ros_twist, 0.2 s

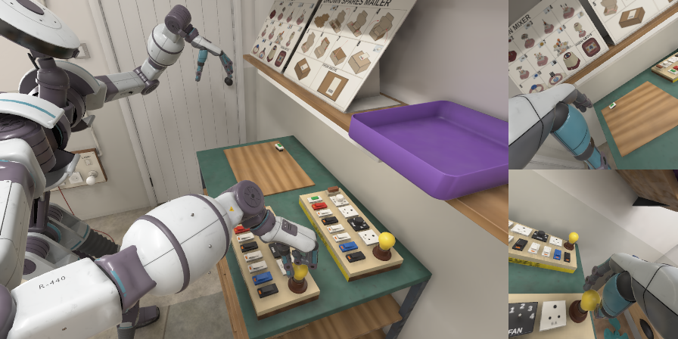R 661 -497 128, 10 -6 -99, 86 -49 12, 7, tips 0 39 153, 44 76 155, 8 56 87. L 610 330 412, 0 0 -100, -100 0 0, 119, tips 22 14 152, 30 -130 154, 6 -130 154. Base. Camera 431 -898 727, 23 80 -55, 96 -29 -2

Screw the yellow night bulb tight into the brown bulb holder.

right_twist: {linear: {x: 0.000, y: 0.000, z: 0.000}, angular: {x: 0.00, y: 0.00, z: 0.00}}
right_gripper: {position: 0.000}
right_thumb: {thumb_x: 0.013, thumb_y: -0.009, thumb_z: 0.000}
right_index: {index_x: -0.011, index_y: 0.008, index_z: 0.001}
right_middle: {middle_x: 0.000, middle_y: 0.000, middle_z: 0.000}
left_twist: {linear: {x: 0.000, y: 0.000, z: 0.000}, angular: {x: 0.00, y: 0.00, z: 0.00}}
left_gripper: {position: 0.119}
left_thumb: {thumb_x: 0.000, thumb_y: 0.000, thumb_z: 0.000}
left_index: {index_x: 0.000, index_y: 0.000, index_z: 0.000}
left_middle: {middle_x: 0.000, middle_y: 0.000, middle_z: 0.000}
cmd_vel: {linear: {x: 0.000, y: 0.000}, angular: {z: 0.00}}
